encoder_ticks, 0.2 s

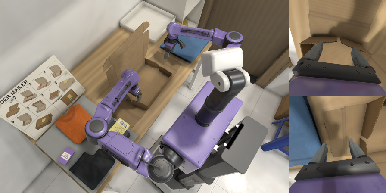R joints 78 77 95 97 -58 -100 43, 481 -418 842, -1 7 -100, -14 99 7, 68. L joints 94 16 77 93 -59 -93 19, 460 -13 837, 1 1 -100, 100 7 1, 91. Torso joints 685. Base. Camera 50 340 1867, 30 -34 -89, -77 -64 -1
2939,2920,3130,3151,1385,906,2537,68,3119,2226,2920,3107,1372,990,2262,91,685,0,0,2048

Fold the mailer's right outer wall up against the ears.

2872,2884,3124,3090,1323,998,2517,68,3101,2223,2918,3090,1362,1000,2242,94,683,0,0,2048
